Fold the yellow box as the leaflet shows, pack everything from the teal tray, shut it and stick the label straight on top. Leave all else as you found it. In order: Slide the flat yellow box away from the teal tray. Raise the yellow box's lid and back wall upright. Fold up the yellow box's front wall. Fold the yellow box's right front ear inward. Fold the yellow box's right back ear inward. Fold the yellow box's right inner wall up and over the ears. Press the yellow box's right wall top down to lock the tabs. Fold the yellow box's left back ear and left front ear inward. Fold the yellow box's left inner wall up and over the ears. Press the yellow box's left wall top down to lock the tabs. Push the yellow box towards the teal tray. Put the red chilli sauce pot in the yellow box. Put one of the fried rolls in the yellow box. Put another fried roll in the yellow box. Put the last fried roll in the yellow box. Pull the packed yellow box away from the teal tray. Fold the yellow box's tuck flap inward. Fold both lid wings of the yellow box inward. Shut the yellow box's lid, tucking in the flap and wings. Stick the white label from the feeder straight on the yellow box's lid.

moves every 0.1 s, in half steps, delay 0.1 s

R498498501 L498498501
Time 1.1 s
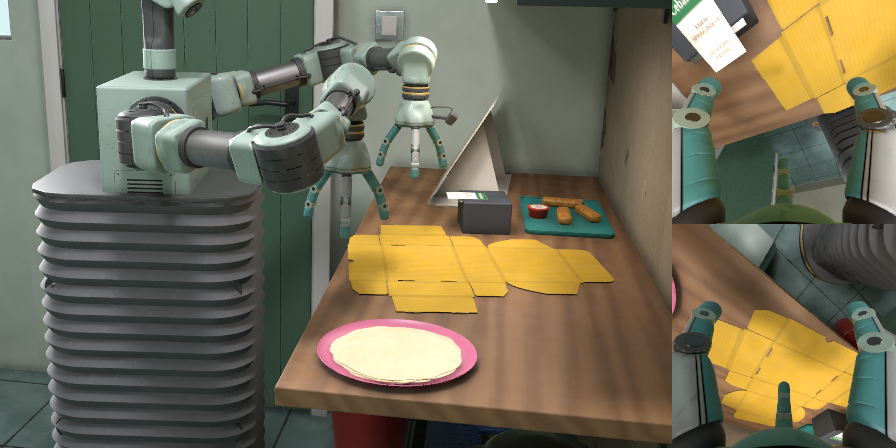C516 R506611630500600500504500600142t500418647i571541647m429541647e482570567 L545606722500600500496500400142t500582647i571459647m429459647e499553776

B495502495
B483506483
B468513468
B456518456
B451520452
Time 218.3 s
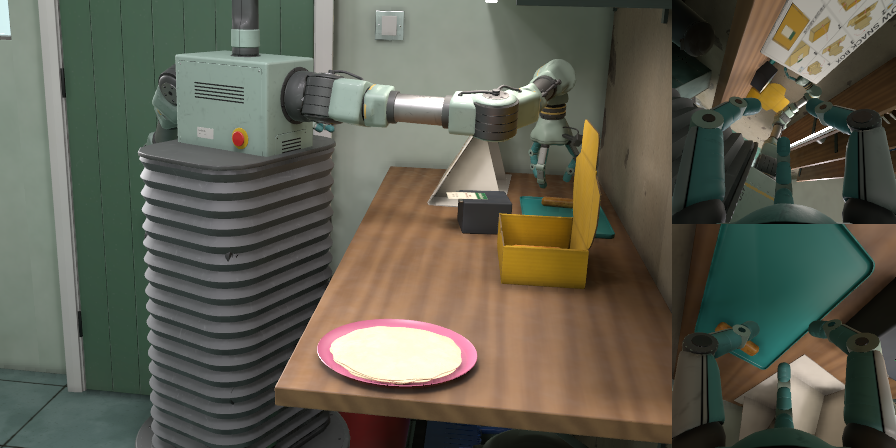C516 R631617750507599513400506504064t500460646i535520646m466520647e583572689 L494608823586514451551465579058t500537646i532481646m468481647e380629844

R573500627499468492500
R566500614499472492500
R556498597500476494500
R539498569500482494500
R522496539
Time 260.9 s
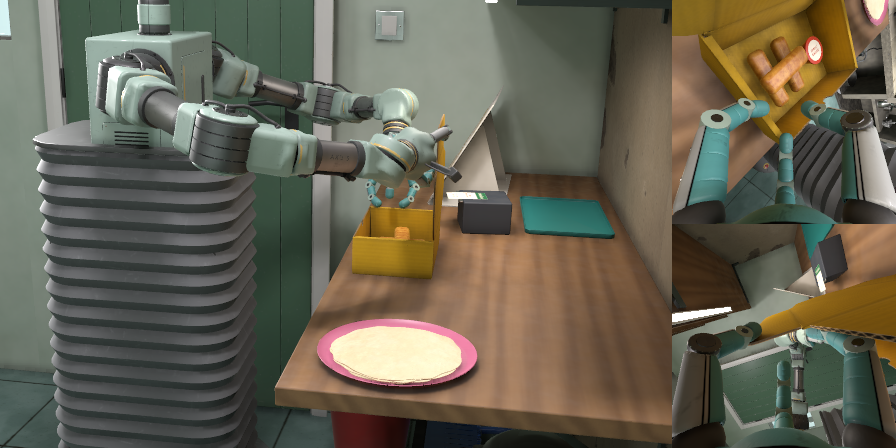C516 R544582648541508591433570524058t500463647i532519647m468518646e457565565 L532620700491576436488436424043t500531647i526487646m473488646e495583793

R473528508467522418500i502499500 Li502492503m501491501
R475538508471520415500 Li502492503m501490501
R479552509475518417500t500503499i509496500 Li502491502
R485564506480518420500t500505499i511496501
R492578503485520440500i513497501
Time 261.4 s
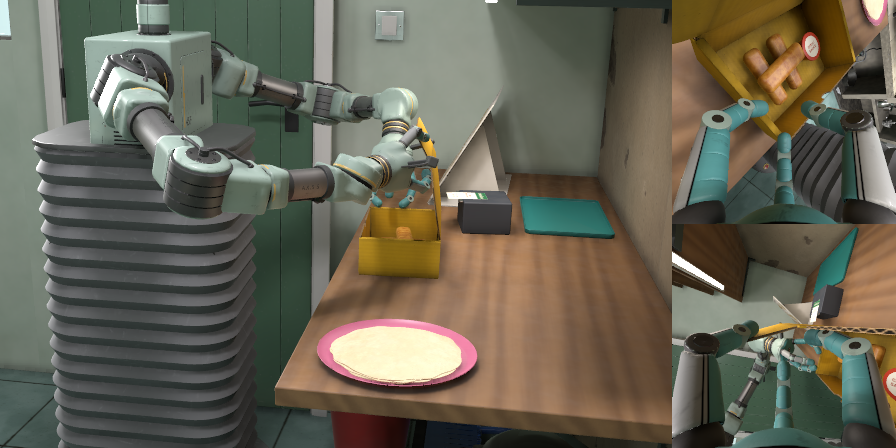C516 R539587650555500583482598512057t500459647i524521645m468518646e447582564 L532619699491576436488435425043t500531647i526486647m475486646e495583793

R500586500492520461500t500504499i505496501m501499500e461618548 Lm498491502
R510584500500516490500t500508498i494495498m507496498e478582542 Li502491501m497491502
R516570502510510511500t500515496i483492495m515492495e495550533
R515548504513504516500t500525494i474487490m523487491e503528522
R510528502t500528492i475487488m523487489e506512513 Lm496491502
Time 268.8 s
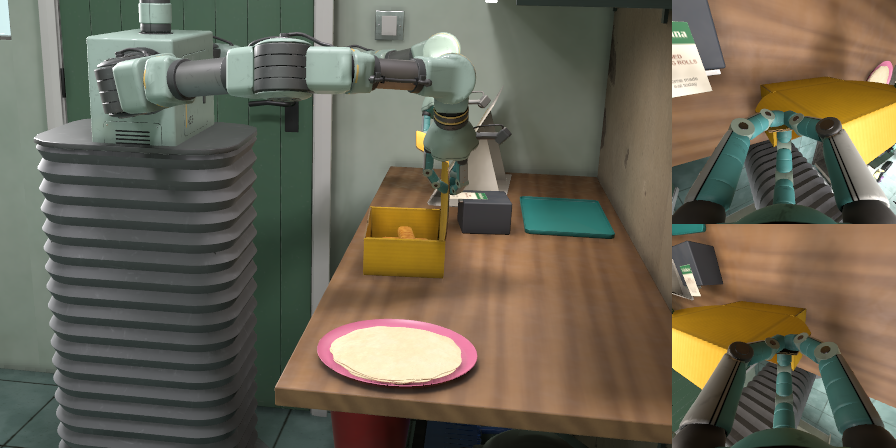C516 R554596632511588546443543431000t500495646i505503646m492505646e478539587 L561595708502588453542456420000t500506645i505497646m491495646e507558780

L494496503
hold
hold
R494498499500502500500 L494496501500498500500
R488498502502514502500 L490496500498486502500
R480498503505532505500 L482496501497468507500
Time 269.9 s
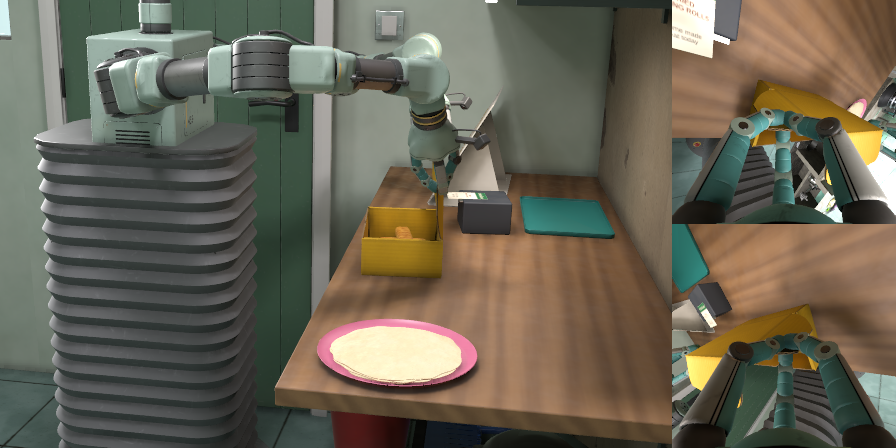C516 R549596632524587544417542462000t500495646i506503646m493507646e471538578 L556596708515587453574458447000t500506645i506498646m493494645e503563787

R465498538524592509500e473474482 L461498472480408513500
R470498543524590509500m531478470e484480490 L464498465477412512500e500542486
R474498544525586506500e495502495 L470498462477412512500
R481500547525586506500m532479470e508530499 L474498460475412510500
R487500549529590504500e519554503 L477498455473408508500
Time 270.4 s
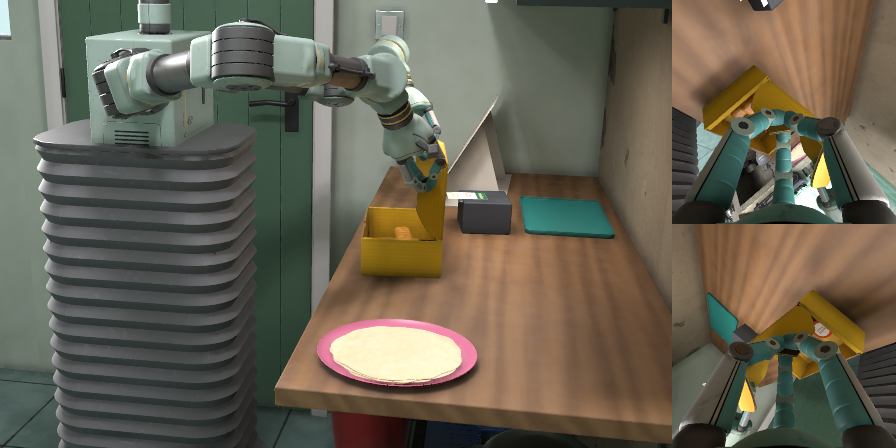C516 R543596638543583535410537522000t500495646i506502646m493506646e464533573 L550595704536583458593462505000t500506645i506498646m492495646e501570789

R494500552531594503500m533479469 L480500450469406509500e522508448
R502500550533596503500 L488500449467406511500e528482445
R508500549535590505500 L494498450468410513500m533520469e530462447
R511500543531576505500 L500498458472426512500e527460451
R507500535525558504500m534478467 L499498466477444510500e522464456
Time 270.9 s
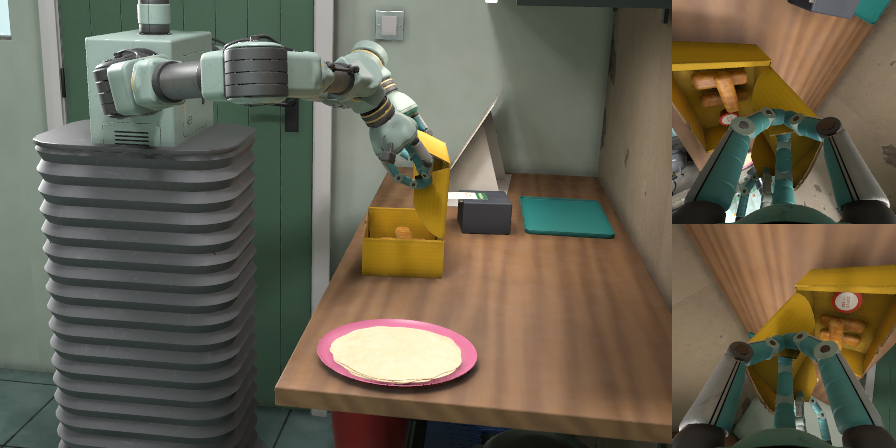C516 R543596645557580519440525576000t500495646i507502646m491507647e469540576 L548596696553580471573475564000t500506646i506499646m491494647e505570781

R504500524517534504500 L498498476485466506500e514478470
R500500516
hold
R499500508502496500500 L497498492498506500500
R498500502496484499500 L496498499504518497500e496496515
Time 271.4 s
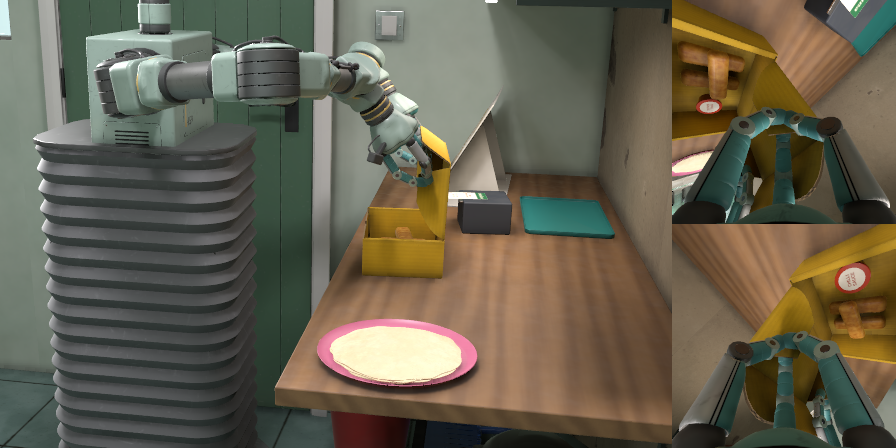C516 R544596648559579513458517589000t500495646i507501646m491508648e473540580 L549596694556580477558483580000t500506645i506500646m491493647e508564775

R495500495489466496500 L495498505509534495500e492486528
R492498485481446493500 L494498515517554489500
R490498477474428492500 L494498525522572486500
R493498471472418492500 L497496531524584488500
R497496468473416494500 L501496534525586490500
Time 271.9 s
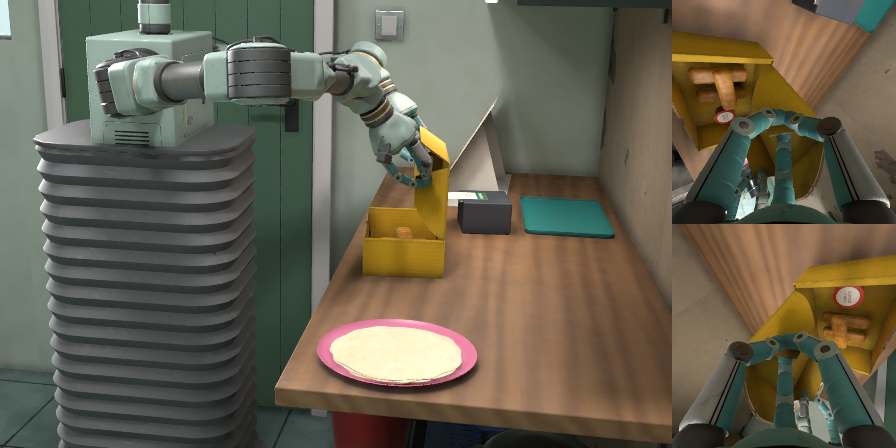C516 R543596645557580520437527573000t500495646i506502646m491507648e470540577 L548596696552580470575473560000t500506645i506499646m490494647e506561781

R500496472477426497500 L505494530521574493500m534520468
R501496478484440498500 L505494521515558494500
R500496488490462500500 L502494512509538495500
R499496494 L501494506504522497500
Rm534479468
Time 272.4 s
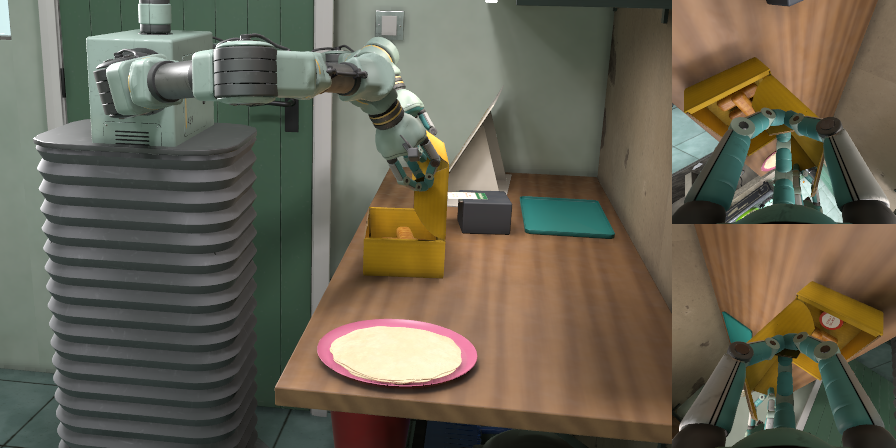C516 R543596640548582531415535539000t500495646i506502646m492507647e465539572 L549596701542582461591465522000t500506645i506499646m491494647e502560790

R496496503500496498500
L498496498
hold
hold
R500498498498490500500t500520488i476487481m526484480 L498496500502508498500t500481488i475513480m525515480
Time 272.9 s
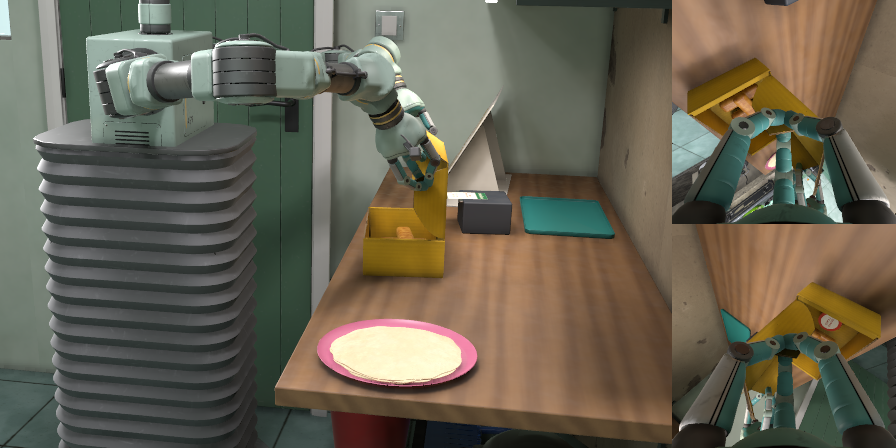C516 R543596640548582531414536537000t500495646i506502646m492507647e465539572 L549596702541582460591464520000t500506645i506499646m491494646e502559790

R501498494496482501500t500506497i492496496m508495496 L498496502504514497500t500494497i492504495m508505495
R504498489494474499500t500499500i501500500m499500500 L501496508506522497500t500501500i501500500m499500500
R506494487494470499500t500498500i502501500m498501500 L503494510506526497500t500502500i502499500m498499500
R504478487494474499500t500497499i503501499m498502499 L504476512506524499500t500503500i503499500m498498500
R502456488t500495499i503501499m498502499 L504456512t500504499i504498499m498498499
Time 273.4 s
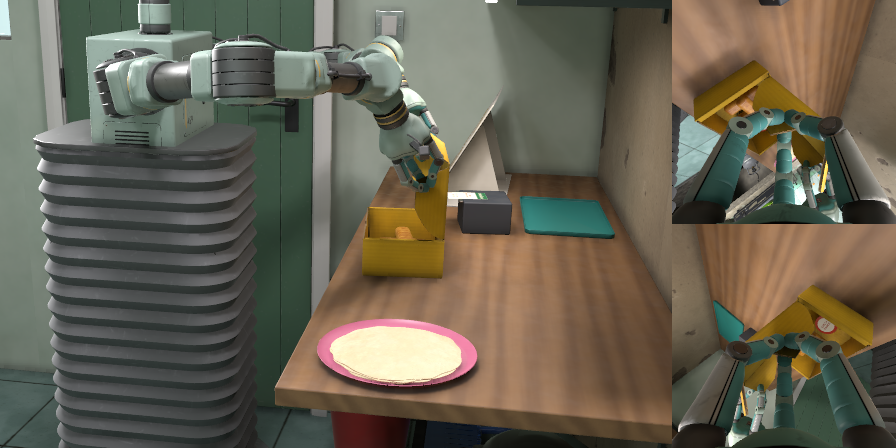C516 R543596638544583535410537525004t500493646i508504646m489507648e464539572 L549595702537583459592463509004t500509646i508497646m489494647e501559791

R498432484498496500500t500485500i511506500m489506499 L501432518500504500500t500515500i512493500m489494499
R495420481502510502500t500476500i517511501m483508499e494476501 L497420523496490503500t500524500i518488501m483491500e495452509
R495422479510530513500t500473501i523514501m478511500e490458503 L497422523492472513500t500527501i523485501m478488500
R499434482518546526500t500480501i519512501m483509500 L501434518486456528500t500519500i519488500
R504456489526556540500 L507456509482446543500t500510500i512493500
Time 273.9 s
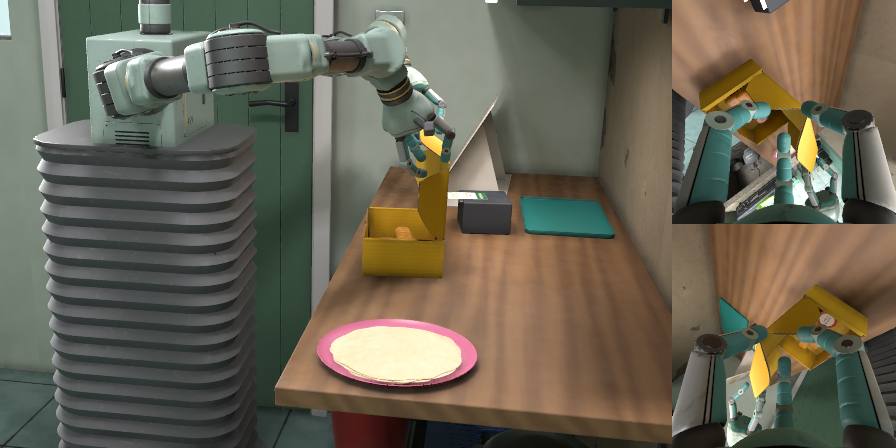C516 R543584635543584535410534528049t500466646i526515647m472517647e463535571 L549583706536583458593466512050t500535646i527485647m471483647e500552793

R510474498530558548500i506504500 L510474500480440554500
R512486502533560554500 L514486496479440558500
R513490506531560556500m499500500 L513490494479440560500i501499500
R511492506531560556500 L511492494479440560500
R511490506531558556500 L509492493477442560500
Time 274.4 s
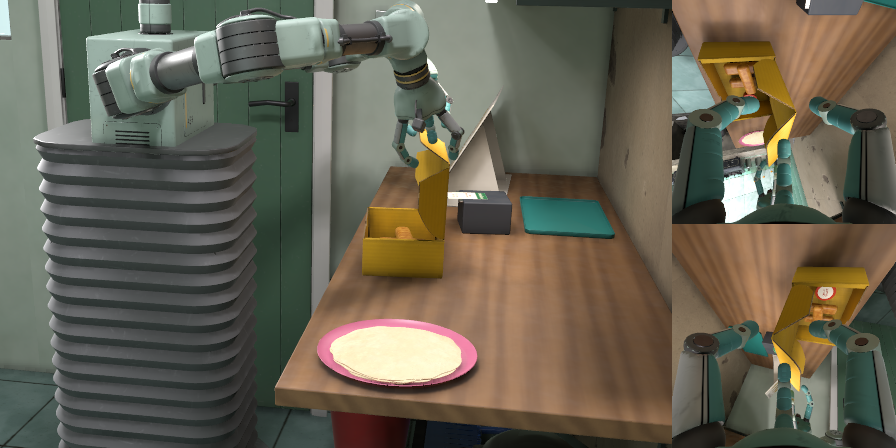C516 R545579634528588537424497564066t500459647i535520647m465521647e466530576 L552579706522588458586503550065t500541646i535480647m465480647e503549788

R511492506533558554500 L509492493477442560500
R513492504533558554500 L511492494477442560500
R513494504533560554500 L511492494479440560500
R513494504533560556500 L511494494479440560500
R511494504533560556500 L509494495479440560500
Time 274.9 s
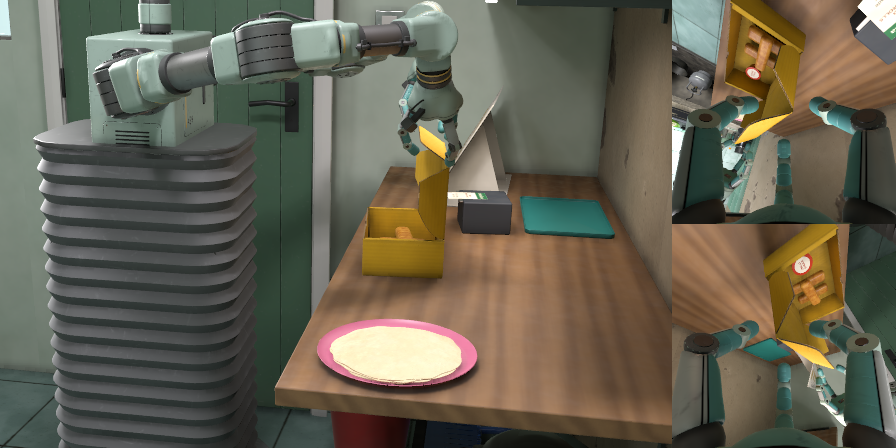C516 R548578636512587548462459583066t500459647i535520647m465520647e473532583 L554578705504587450552541575066t500541646i535479647m465480647e505551783

R509494505533558556500 L509494495477442560500
R509494505533558556500 L510494497477442560500
R511494504531558554500 L509496495477442560500
R509496505531556554500 L509494495479442558500
R509494503528554550500 L509496495480446554500
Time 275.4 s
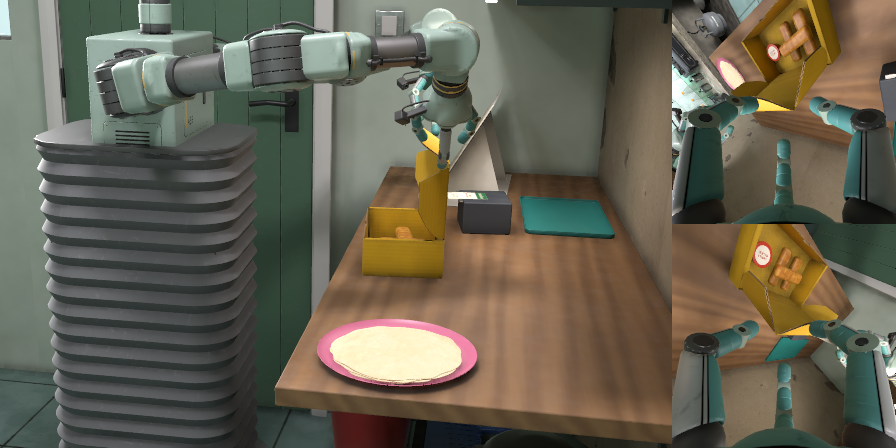C516 R550577637504577563514437576066t500459647i535520647m465520647e477536587 L556577703493577437499563577066t500541646i535479647m465480647e507555780

R505496503524544541500 L505494495483456545500
R503496504519534531500 L504496497487466534500
R500496502513522518500 L500496498491480522500
hold
R496498501503504504500
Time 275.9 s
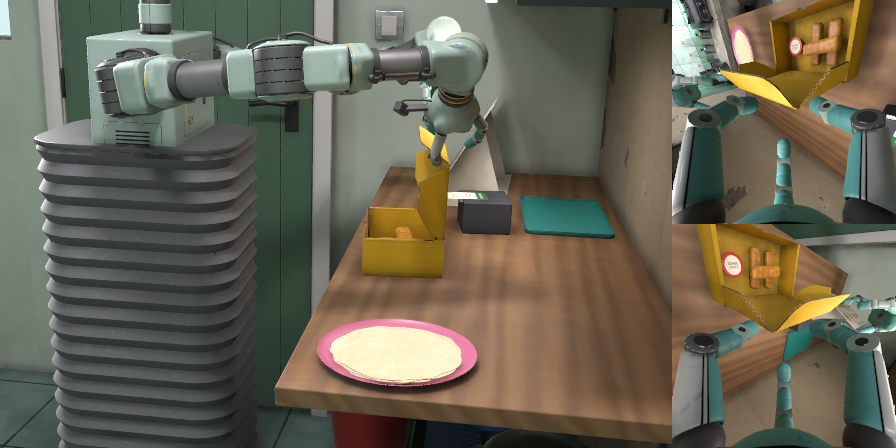C516 R552577638504569573547435559066t500459647i535520647m465520647e479539587 L557576702491568428463565566066t500541646i535479647m465480647e506561780

L498498500500498500500
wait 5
R496496503
hold
hold
R495516507 L493516497
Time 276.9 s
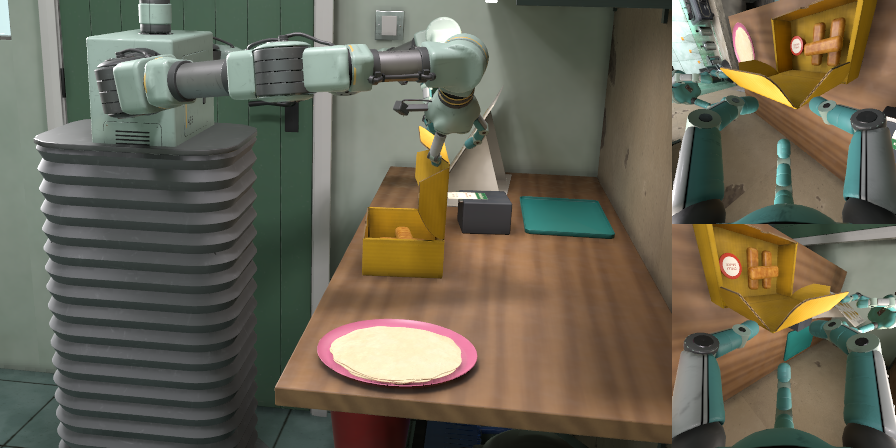C516 R552577638504568573548435558066t500459647i535520647m465520647e479540587 L557576702491568427462565566066t500541646i535479647m465480647e506561780

R493536509 L491536493
R492558511 L488556490
R490564514 L486564488500498500500
R481562519498504500500 L477562483502494500500
R470554529496506499500 L466554477502492498500
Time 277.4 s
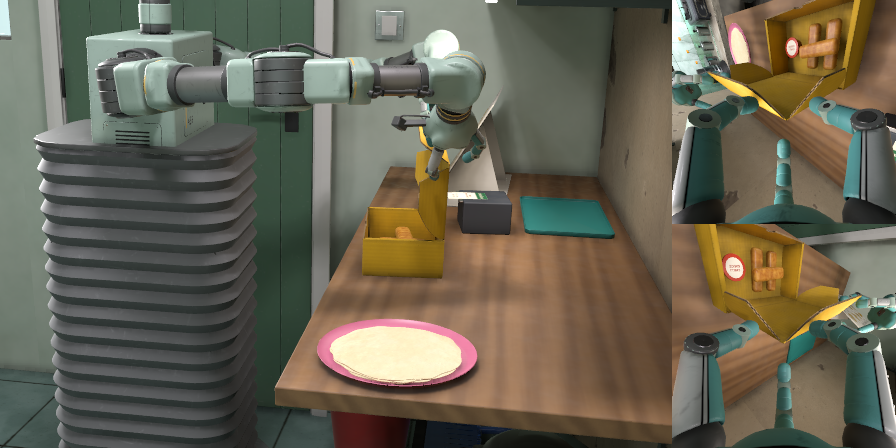C516 R551585639503568573548435559066t500459647i535521647m465520647e479544586 L556585701492568427462565566066t500541646i535479647m465480647e505566781

R466548540499506496500 L461546468501492496500
R465544546503502491500 L458542462497498492500
R465544546510496484500 L460544462490504487500
R464546542513490478500 L458546464483512480500
R457546533514482470500i499498500 L454546475482518472500t500500501
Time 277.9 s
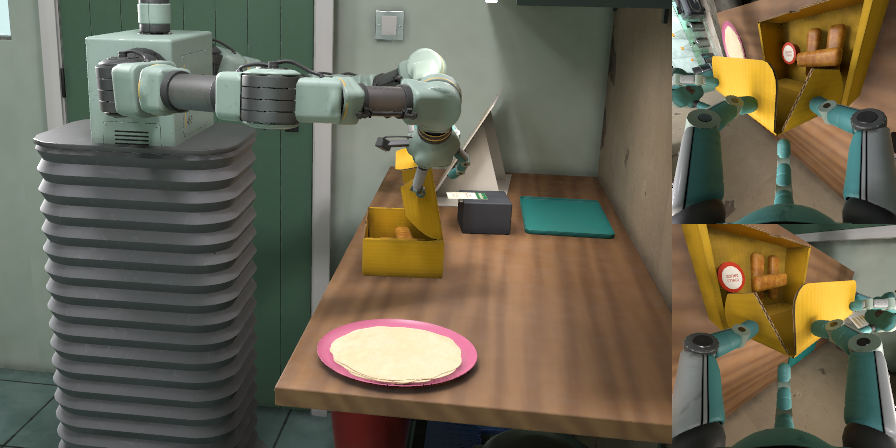C516 R546594646508567574546432557067t500459647i537522647m465520647e475549581 L549594694496567426463568564066t500541646i536479647m465480647e503575783

R449546524508478462500 L445546486484522464500i499501500
R444546517503474455500e457544460 L442546493489526455500
R441548511498472448500t500500499i498497500e457538460 L441548499494528448500e458556533
R445552509491470441500i497497500 L445552500501530439500i498502500
R448556506482468434500 L448556502506532432500
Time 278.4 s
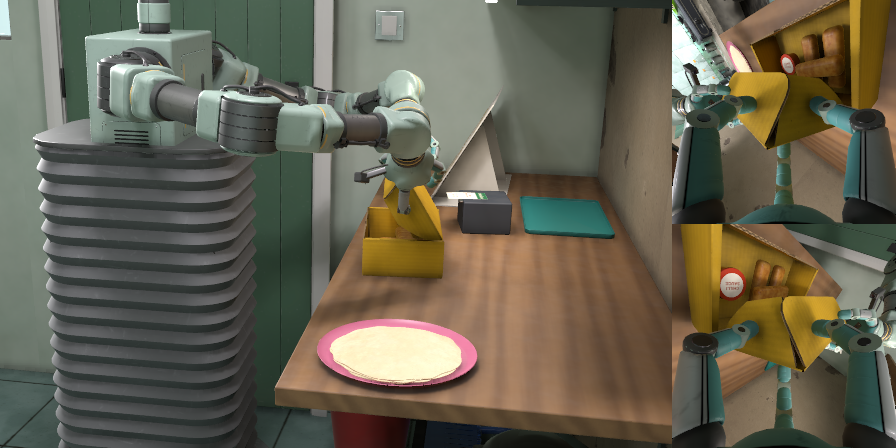C516 R536603650513561578517421559068t500459646i537522647m465520647e467558573 L540602692501561421492579561067t500542647i537478647m465480647e496586789

R454558503475466431500i496496499 L454558503513534427500t500499500i498503500
R460554502471462430500 L458554504517538427500i498503500
R466544501462460435500 L466544505528540431500i498503500
R476534502453458443500t500500501 L474534504537542438500
R482522503448458451500m502500500 L482524503544542445500t500499499
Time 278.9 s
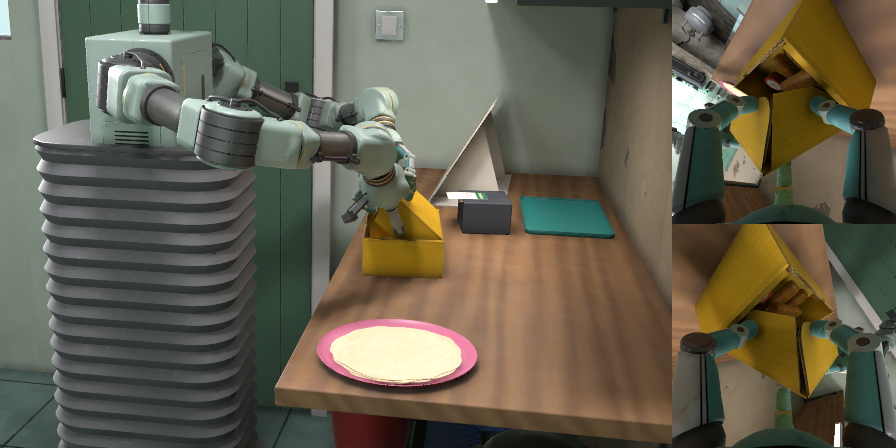C516 R529614650524567571469436570067t500458646i535520646m462520647e460562567 L532613693513566426542564565067t500542647i536480647m463480646e490591795

R486518502446460462500t500503500i496498500m505499499 L486518502547540452500
R490512502453466471500t500506499i493496499m509497499 L490514502543534463500m503499500
R492508501462472479500m509498499 L492508501535528474500
R494504501476482488500m509500499 L494504501522518486500t500498500m504498501
Li499500500
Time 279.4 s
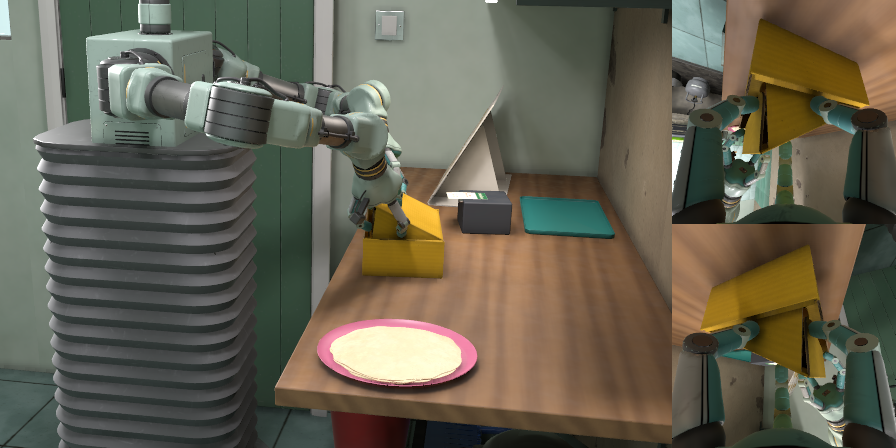C516 R527618650526580554441469574064t500460646i534520647m463517646e463554569 L530617694518580443570530564067t500542646i535481647m462481647e495583793

Rt500502499i496497499m507503499 Lt500497500m505498500
Rt500501500i498497500m506504500
Rt500499500i499498500m504504500 Li499500499m505498499
Ri500498499m503504500 Lm505498499
Rm502503500 Lm506498499
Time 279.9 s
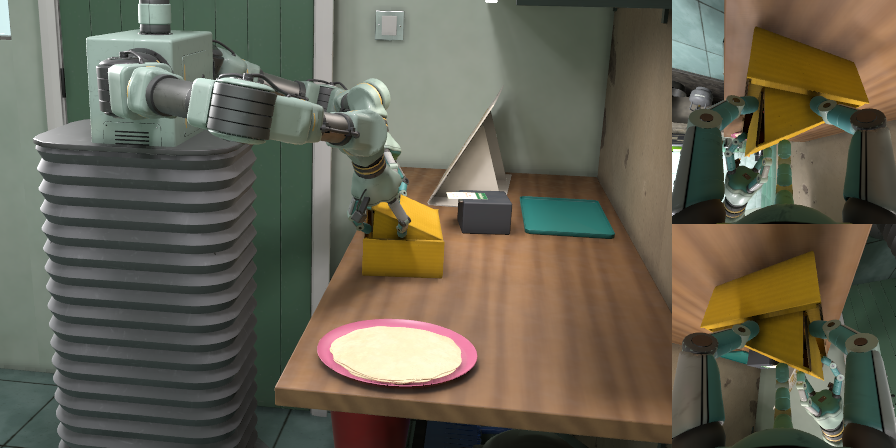C516 R527618650526582552438473574065t500459646i535520647m464518646e464553570 L530618694517582445572527563067t500542647i535480647m463479647e496582792

Ri499499499m501503500 Lm506499499
Rt500501500i498498500m502502500 Lt500497499
Rt500503500i495497500m505500500
R494498499498500502500t500506499i493495499m508498499 L494498501500498500500m506499499
R483500493499506504500t500505499m507498499 L485498508502494502500t500496500m507500499
R472502486497510507500t500503499i496497499m505499499 L472500514503488506500t500501500i502499500m502497499
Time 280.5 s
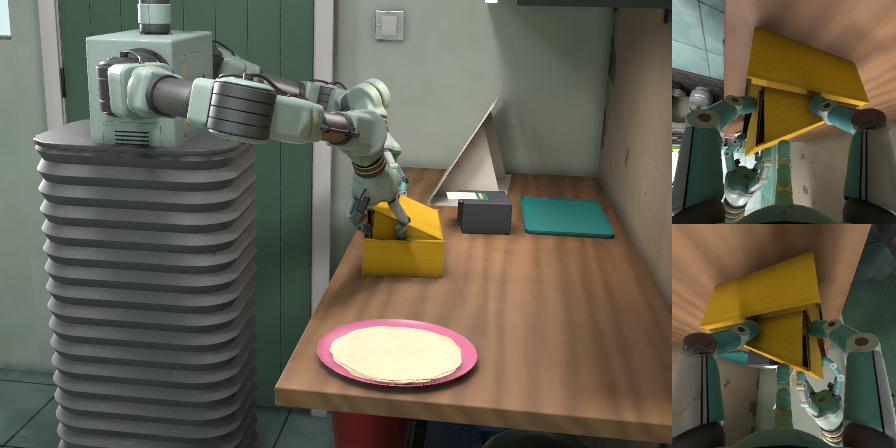C516 R527618650526582551438473574065t500459646i535520647m464520646e464553570 L530618694517582445572527564068t500542646i536479646m463479647e496582792

R461506482499516508500t500499500i500500499m501500500 L463504522503484510500t500503500i503498500
R458510480500516510500i502502500m499500500 L459510524502484510500t500506500i505497500m498498500
R459520484503514510500t500495501i503502500m498501500 L463520522500486510500t500505500m497498500
R464532489503510510500t500499501i502501501m501500500 L466530515498490510500t500504500i503498500m496499500
R471540494503506510500t500498500i502501500m501501500 L473540510498492510500t500503500
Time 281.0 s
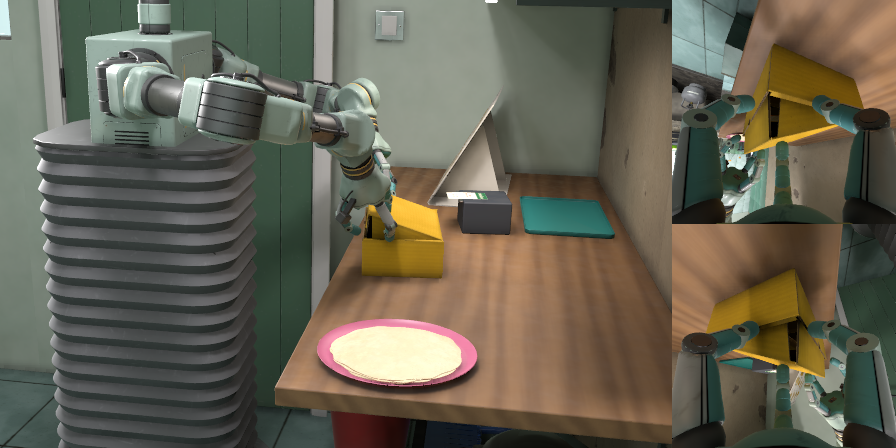C516 R521619647526583549447470579067t500459646i535520646m461520647e460553567 L524619698518583448565530570075t500545646i540477646m462475646e494582795

R475546498502504510500t500494500i506504500m497503500e502518502 L479544507500494510500m498500500
R480548501502504510500m498504500 L483546505499496508500m498501500
R484544502i505503500m498504500 L486542502499496506500
R490530503501502504500 L490530502
Rm501502500
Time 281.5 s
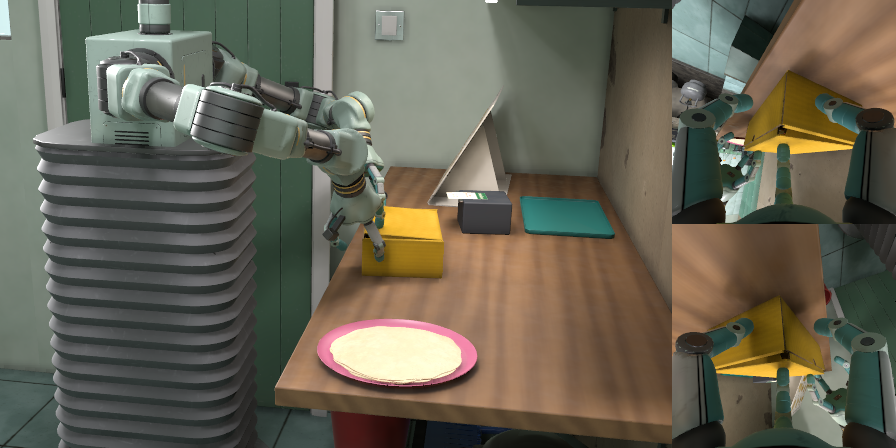C516 R516628646523584550452465580080t500453647i541524646m456524647e459556566 L520628699515584448560535572080t500548646i541476646m458475646e490588796

hold
Rm503501500 Lm502501501
hold
R498498500m504500500 Lm503502501
R498496500m504499500 L498498500
R498486500e505488503 L498488500m503502500e506482497
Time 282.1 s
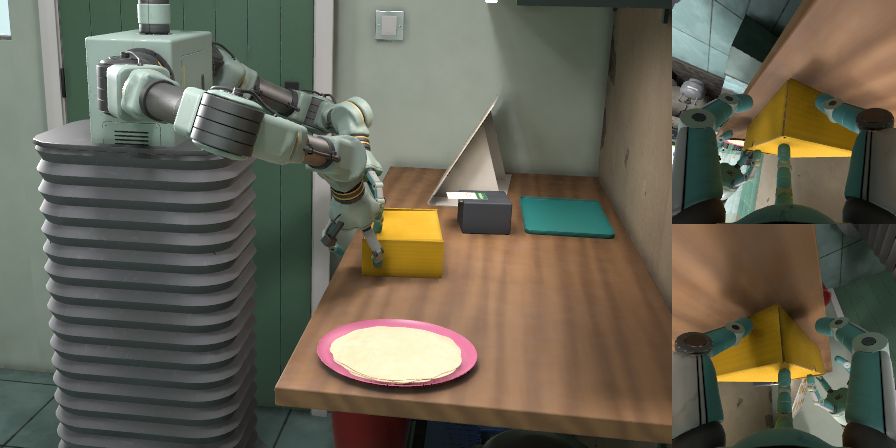C516 R516630646522584550452465580082t500452647i541524647m456526646e459558566 L520630699515583447559535573081t500548646i541476646m457475647e489589797

R498468500m504498500e505472503 L498470500m504502500e506466497
R498448500m504498500e502454502 L498448500e508448497
R498434502m501499500e502446502 L498434500m501500500e505442495
R498434500m499499500e502444502 L496434501m499499500e503442495
R498436500e502444502 L498436500e503442495
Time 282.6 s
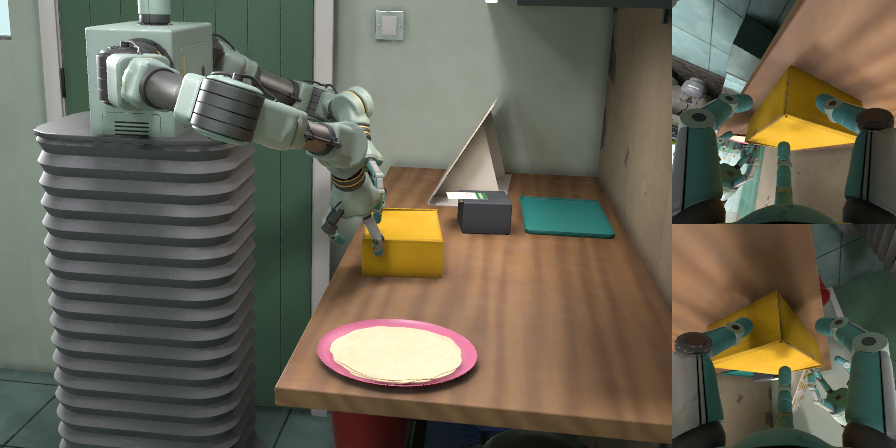C516 R516623646522584550452465580079t500452647i541524647m460525647e459552566 L520623699515584447559535573078t500548646i541476646m460477647e490583797

R498444500e505446503 L498442500e501444496
R498448500e505448503 L498448500e499446496
R498462502e505458505 L498462500e497456496
hold
hold
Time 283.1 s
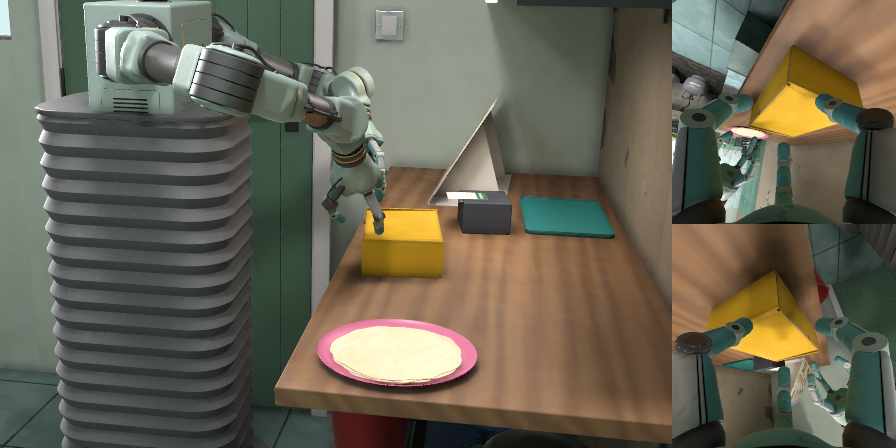C516 R516613646522584550452465580079t500452647i541524647m459524647e459541566 L520612699515584447559535573079t500548646i541476646m459476647e490572797

R496498501
hold
hold
hold
R498488500t500505500i496497500m504497500 L493480521t500492500i493504500m507504499
R498480500 L490466542496496503500t500488500i490506500m510506499
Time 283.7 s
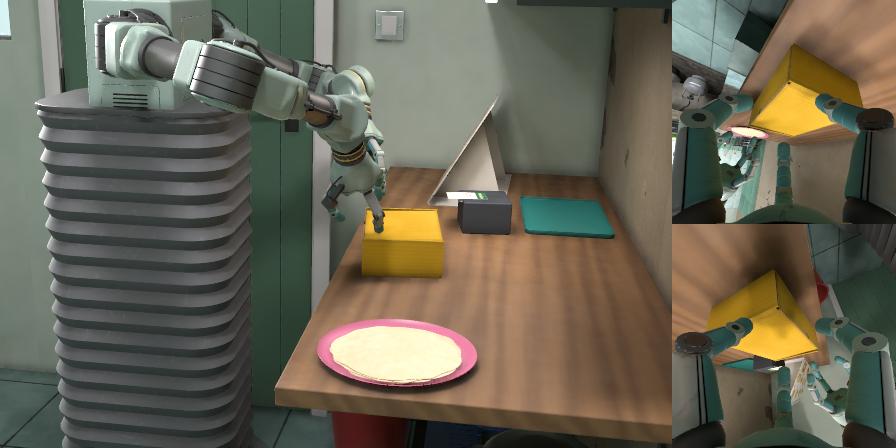C516 R516613646522584550452465580079t500452647i541524647m459524647e459540566 L520612699515584447559535573079t500548646i541476646m459476647e490571797

R498472500t500505500i496498500 L496462563479484511500t500488500i490506500m510506500
R500468502t500505500i496498500m504498500 L505470572463468520500t500488500i490506500m510506500
R510466500496496499500t500505500i496498500m504498500 L517488570446456529500t500488500i490506500m510506500
R522470499494490499500t500505500i496498500m504498500 L526500561438448532500t500488500i490506500m510506500
R538478494492484499500t500505500i496498500m504498500 L529510554436446532500t500497499i497502499m504502499
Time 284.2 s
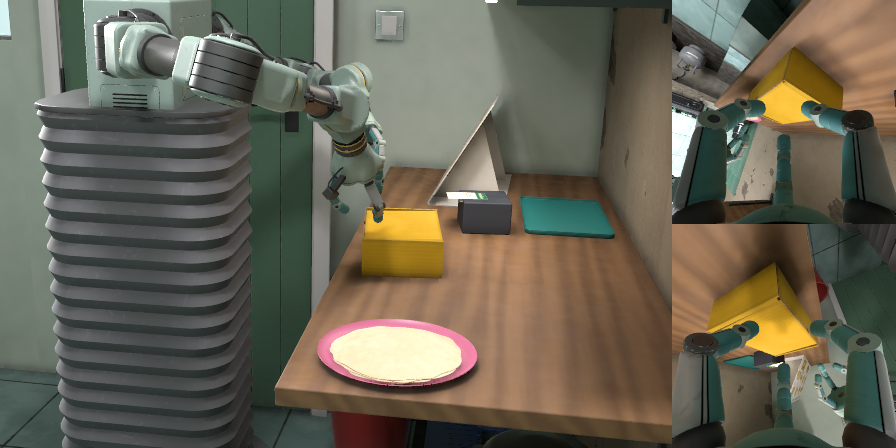C516 R517608646522584549452465580065t500460647i536520647m465520647e459538566 L521607710516574435543554572044t500529646i526485646m474485646e480570808

R547488491490480500500t500505500i496498500m504498500 L532514548434446532500t500488496i485509494m515509494
R553492490488478498500t500505500i496497500m504498500 L531514546434446532500t500499500i498501500m502501500
R555494490488476498500t500505500i496497500m504498500 L529514546434444534500t500489497i487508495m513508495
R555496490488476498500t500505500i496497500m504498500 L529514546436444534500t500503502i503498503m496498503
R553496490488478498500t500505500i495498500m504498500 L527514546436444534500t500495498i493504497m507504497
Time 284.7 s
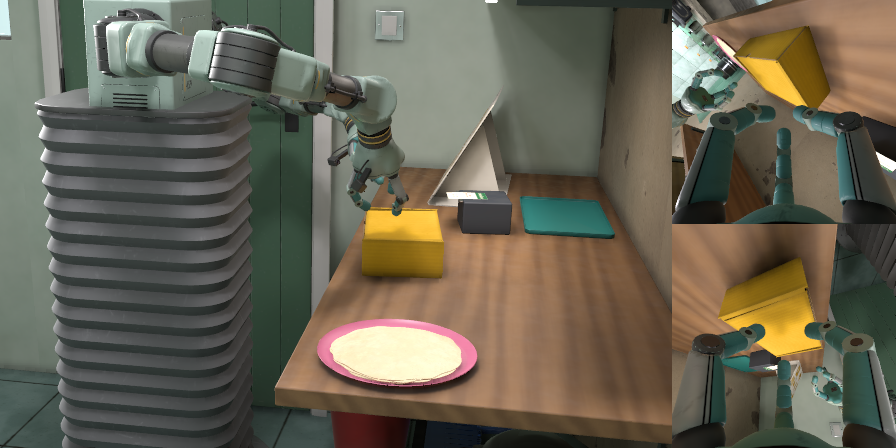C516 R526606644516587546441472575052t500468647i530517647m470517647e465535571 L527609718529546416504587550020t500519644i515491643m485491643e461579817

R549496490490480498500t500505500i495498500m504497500 L529514544436444532500t500505502i506496503m494496503
R545496491490482498500t500505500i495498500m504497500 L529514544434444532500
R539496492491482497500t500505500i496497500m504497500 L529514542434444532500i506497503
R533496493491484497500t500505500i496497500m504498500 L527516542434444534500t500502501
R527496494493488497500t500505500i496497500m504498500 L527514542436446534500
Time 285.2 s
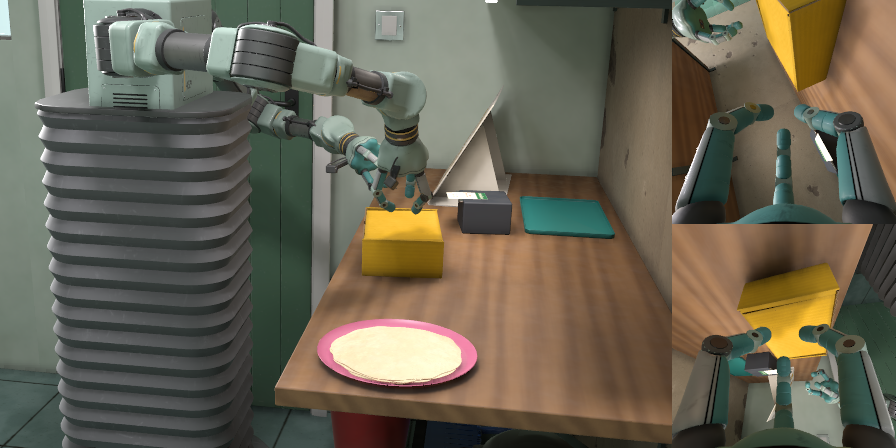C516 R535606642511590542431477568037t500475647i524514647m475514647e472534578 L534611727553519417472596505029t500522646i519489646m481489646e446591815

R521496495494492499500t500505500i496498500m504498500 L526514540436446534500
R513498494496494499500t500505500i495498500m504498500 L526512540436444532500
R506498497t500505500i495498500m504498500 L528514538434444532500
Rt500505500i496497500m504498500 L532516538434444532500
Rt500505500i496497500m504498500 L537520533436446532500
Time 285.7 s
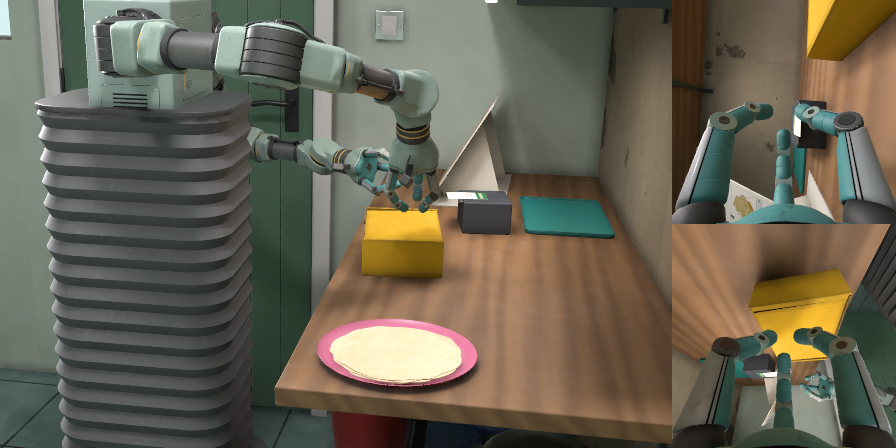C516 R539606641510591539427480565024t500483647i518511647m481511647e475534581 L540614735578502437460579453030t500523646i520489646m480488646e433605806

Rt500505500i496497500m504498500 L554534520444452529500
Rt500505500i495498500m504497500 L568550506455462523500
Rt500505500i495498500m504497500 L573556489472474514500
Rt500505500i495497500m505497500 L566554482485486508500
Rt500505500i495497500m505498500 L544536483
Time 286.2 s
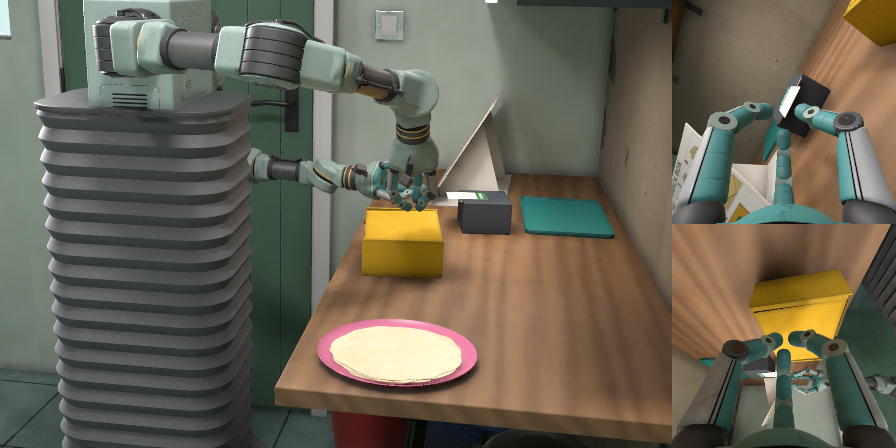C516 R539606641510591539427480565010t500490647i512507647m486507647e475534581 L552622739592499460466552421030t500523646i520489646m480488646e432615791

Rt500505500i495497500m505498500 L523520488
Ri495497500m505497500
Ri495497500m505497500
Ri495497499m505497499
Rt500504498i495497497m504498498
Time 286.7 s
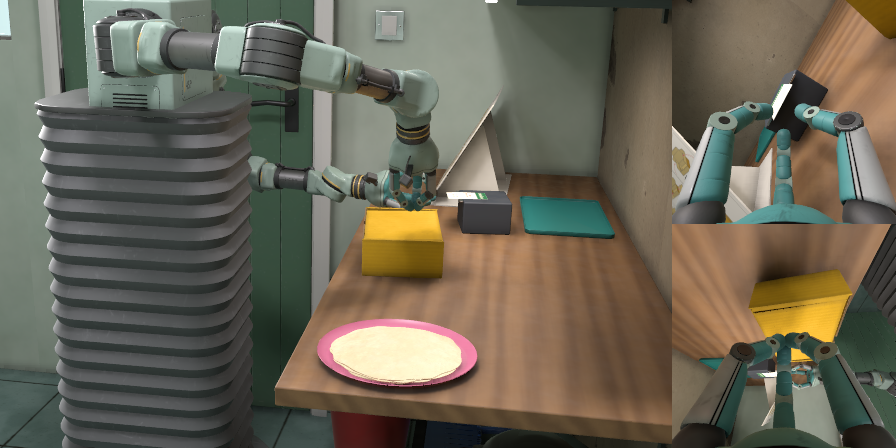C516 R539606641510591539427480565000t500494648i507505648m492505648e475534581 L557626737592500462467550420030t500523646i520489646m480488646e436619783

Rt500505497i494496496m505497497
Ri494496496
R498498500t500505497i493495496m505496497 L498496502
R500498500
L500496502
Ri494496496
Rm505497497
hold
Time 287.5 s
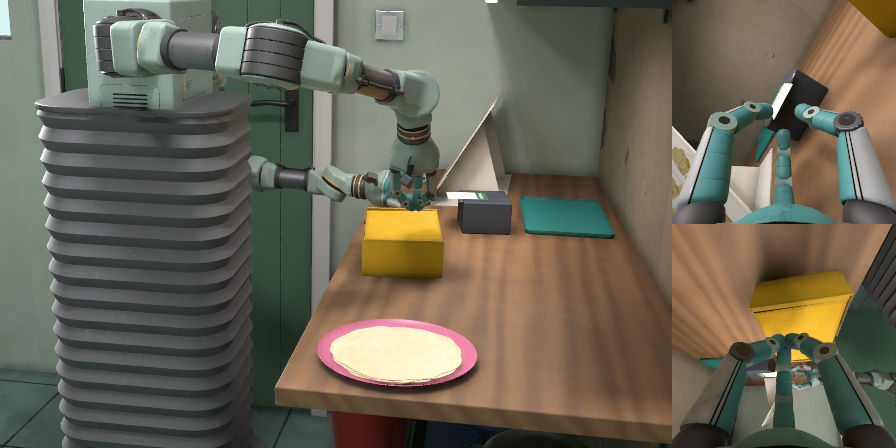C516 R539606641510591539427480565000t500494647i506504648m493504647e476534582 L557626737592500462467550420030t500523646i520489646m480488646e436619783

Rt500504498
Ri494497497
L506498497i499500500
L521500495t500496499i495503498m504503499
L537500488t500497500i497501500m502501500
L546500485t500498499i498501499
L546498481t500497499i496502499m504502499
